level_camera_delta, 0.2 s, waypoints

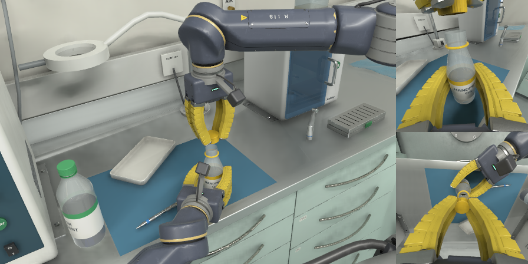R 3 416 639, 0 100 0, -90 0 -44, 20. L 5 529 649, 28 12 95, 96 0 -28, 45. Camera 581, -4 53 85, 100 7 0

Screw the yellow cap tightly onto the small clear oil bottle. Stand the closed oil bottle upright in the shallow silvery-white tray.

R498519495500500500482 L500500500500500500490
